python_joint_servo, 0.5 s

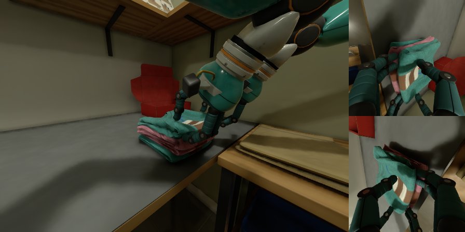R joints 68 98 -52 133 -111 41 24, 490 -242 104, 54 35 -77, -54 -56 -63, 39, tips 0 -29 145, 12 27 146, -12 27 146. L joints 130 6 -91 91 -105 98 135, 429 -127 101, 57 27 -78, 72 29 63, 40, tips 0 29 145, 12 -27 147, -12 -28 147. Torso joints 411. Base. Head -17 14. Camera 189 -28 190, 93 -29 -25, -29 -96 0
right.servo_j([1.186, 1.717, -0.905, 2.315, -1.937, 0.718, 0.416])
right.gripper.move(0.039)
right.move_thumb(0.000, -0.029, 0.145)
right.move_index(0.012, 0.027, 0.146)
right.move_middle(-0.012, 0.027, 0.146)
left.servo_j([2.267, 0.103, -1.593, 1.585, -1.831, 1.719, 2.350])
left.gripper.move(0.040)
left.move_thumb(0.000, 0.029, 0.145)
left.move_index(0.012, -0.027, 0.147)
left.move_middle(-0.012, -0.028, 0.147)
torso.move(0.411)
base.move(0.000, 0.000, 0.000)
head.move(-0.299, 0.251)

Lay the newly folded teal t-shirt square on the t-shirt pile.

right.servo_j([1.220, 1.714, -0.900, 2.302, -1.833, 0.787, 0.358])
right.gripper.move(0.037)
right.move_thumb(0.000, -0.027, 0.145)
right.move_index(0.012, 0.026, 0.146)
right.move_middle(-0.012, 0.027, 0.147)
left.servo_j([2.257, 0.119, -1.562, 1.586, -1.805, 1.704, 2.335])
left.gripper.move(0.038)
left.move_thumb(0.000, 0.028, 0.145)
left.move_middle(-0.012, -0.027, 0.147)
head.move(-0.298, 0.252)
